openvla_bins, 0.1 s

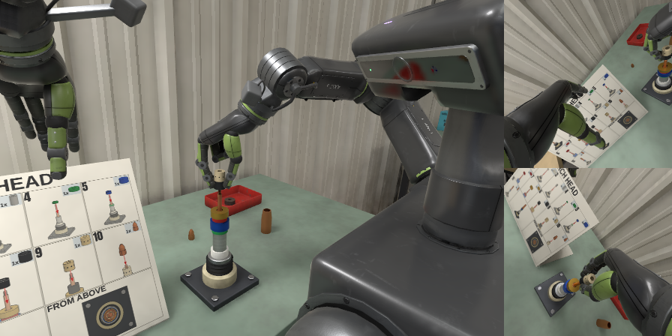R -62 23 567, -4 95 31, -95 -13 29, 13, tips 14 31 125, 24 57 126, 6 61 125, -10 42 56, -22 41 51. L -243 -16 389, -5 95 31, 42 30 -86, 96, tips 15 12 123, 21 -106 124, 4 -106 125, -13 -107 122, -28 -104 102. Base. Camera 429, 3 -95 -30

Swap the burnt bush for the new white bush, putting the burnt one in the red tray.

128 130 129 128 128 128 1 128 128 128 128 128 128 128 128 128 128 128 128 128 128 128 128 128 128 128 128 128 255 128 128 128 128 128 128 128 128 128 128 128 128 128 128 128 128 128 128
